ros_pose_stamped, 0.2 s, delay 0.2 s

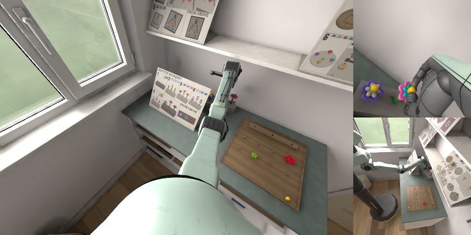R 826 -332 987, 0 -1 -100, 84 -54 0, 3, tips 22 39 128, 24 69 130, 8 52 80, -13 49 71. Base. Camera 107 -1 1559, 64 0 -77, 0 -100 0
pose: {position: {x: 0.8260, y: -0.3316, z: 0.9873}, orientation: {x: 0.878, y: 0.479, z: -0.001, w: 0.002}}
gripper: {position: 0.0027}
thumb: {thumb_x: 0.0223, thumb_y: 0.0389, thumb_z: 0.1281}
index: {index_x: 0.0244, index_y: 0.0691, index_z: 0.1305}
middle: {middle_x: 0.0081, middle_y: 0.0522, middle_z: 0.0800}
ring: {ring_x: -0.0134, ring_y: 0.0494, ring_z: 0.0713}
base: {forward: 0.0000, left: 0.0000, turn_left: 0.000}

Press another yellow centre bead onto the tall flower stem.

pose: {position: {x: 0.8274, y: -0.3313, z: 0.9872}, orientation: {x: 0.803, y: 0.596, z: 0.000, w: 0.000}}
gripper: {position: 0.0000}
thumb: {thumb_x: 0.0230, thumb_y: 0.0443, thumb_z: 0.1259}
index: {index_x: 0.0254, index_y: 0.0637, index_z: 0.1280}
middle: {middle_x: 0.0081, middle_y: 0.0531, middle_z: 0.0763}
ring: {ring_x: -0.0134, ring_y: 0.0504, ring_z: 0.0683}
